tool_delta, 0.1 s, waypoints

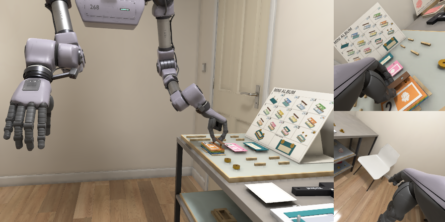R -287 162 601, 0 100 0, 23 0 -97, 96, tips 15 -12 123, 26 105 124, 5 106 125, -16 106 122, -40 102 103. L 226 284 1108, 5 100 1, -99 5 -16, 12, tips 15 -33 124, 22 -60 125, 5 -59 125, -12 -42 57, -28 -39 52. Base. Camera 1154, 0 15 99, 100 -3 0

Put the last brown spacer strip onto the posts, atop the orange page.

R500500500 L500500508500500501488t501493498i500503499m500503499r500500500l500501501 B500500500
